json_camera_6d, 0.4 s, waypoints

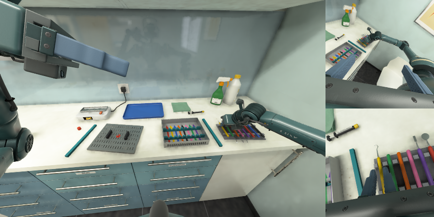R 351 91 616, 0 35 94, 100 1 0, 16. L -80 -72 199, 88 22 42, 36 27 -89, 110. Base. Head -1 34. Camera 468, 0 -83 -55
{"right": {"position": [0.351, 0.091, 0.616], "rotation": [0.007, -0.936, 0.353, 1.000, 0.005, -0.004], "gripper": 0.016}, "left": {"position": [-0.080, -0.072, 0.199], "rotation": [0.310, -0.936, -0.165, 0.356, 0.275, -0.893], "gripper": 0.110}, "base": [0.000, 0.000, 0.000], "head": [-0.026, 0.587]}

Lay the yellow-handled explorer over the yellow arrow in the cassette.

{"right": {"position": [0.352, 0.112, 0.629], "rotation": [0.005, -0.935, 0.354, 1.000, 0.004, -0.005], "gripper": 0.016}, "left": {"position": [-0.080, -0.072, 0.199], "rotation": [0.310, -0.936, -0.165, 0.356, 0.275, -0.893], "gripper": 0.110}, "base": [0.000, 0.000, 0.000], "head": [-0.023, 0.585]}
